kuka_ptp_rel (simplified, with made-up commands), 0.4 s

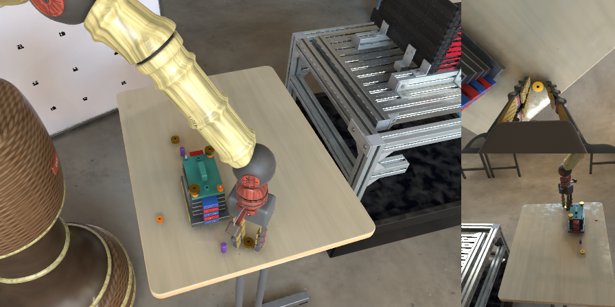R joints 24 49 32 64 0 35 -77, 653 -274 723, 1 0 -100, 80 -60 1, 36. Torso joints 238. Camera 512 -713 1538, 14 66 -74, 98 -20 1

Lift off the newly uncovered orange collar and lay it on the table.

PTP_REL {A1 -0.01, A2 -2.60, A3 -0.17, A4 1.54, A5 0.00, A6 1.26, A7 1.02}
